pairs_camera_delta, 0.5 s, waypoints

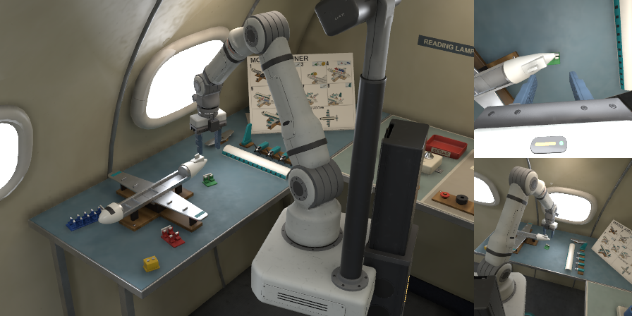R -92 -35 1983, 0 87 49, 84 -27 48, 56. Base. Camera 1080, 0 -87 -49

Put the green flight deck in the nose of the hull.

position x=+26 y=+80 z=+13 rotation rx=-0.3 ry=-0.3 rz=-0.6 | base forward=+0 left=+0 turn_left=+0.0
